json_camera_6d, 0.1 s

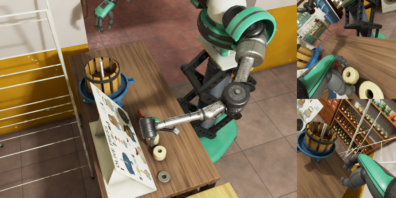R -215 -353 1373, -2 68 74, -77 46 -44, 26, tips 15 26 124, 24 67 125, 6 67 125, -10 40 66, -21 39 60. L 18 157 1177, -3 67 74, -11 73 -67, 68, tips 15 -5 124, 23 -88 125, 6 -89 125, -10 -40 66, -21 -39 59. Base. Camera 1018, 2 -67 -74
{"right": {"position": [-0.215, -0.353, 1.373], "rotation": [0.640, 0.575, -0.510, -0.768, 0.461, -0.444], "gripper": 0.026, "thumb": [0.015, 0.026, 0.124], "index": [0.024, 0.067, 0.125], "middle": [0.006, 0.067, 0.125], "ring": [-0.010, 0.040, 0.066], "little": [-0.021, 0.039, 0.060]}, "left": {"position": [0.018, 0.157, 1.177], "rotation": [0.993, 0.103, -0.055, -0.113, 0.733, -0.671], "gripper": 0.068, "thumb": [0.015, -0.005, 0.124], "index": [0.023, -0.088, 0.125], "middle": [0.006, -0.089, 0.125], "ring": [-0.010, -0.040, 0.066], "little": [-0.021, -0.039, 0.059]}, "base": [0.000, 0.000, 0.000]}

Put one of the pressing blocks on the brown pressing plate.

{"right": {"position": [-0.215, -0.353, 1.373], "rotation": [0.640, 0.575, -0.510, -0.768, 0.461, -0.444], "gripper": 0.026, "thumb": [0.015, 0.026, 0.124], "index": [0.023, 0.067, 0.125], "middle": [0.006, 0.067, 0.124], "ring": [-0.010, 0.041, 0.065], "little": [-0.021, 0.039, 0.060]}, "left": {"position": [0.018, 0.160, 1.180], "rotation": [0.993, 0.103, -0.054, -0.112, 0.732, -0.672], "gripper": 0.068, "thumb": [0.015, -0.006, 0.124], "index": [0.023, -0.088, 0.125], "middle": [0.006, -0.089, 0.125], "ring": [-0.010, -0.040, 0.066], "little": [-0.021, -0.039, 0.059]}, "base": [0.000, 0.000, 0.000]}
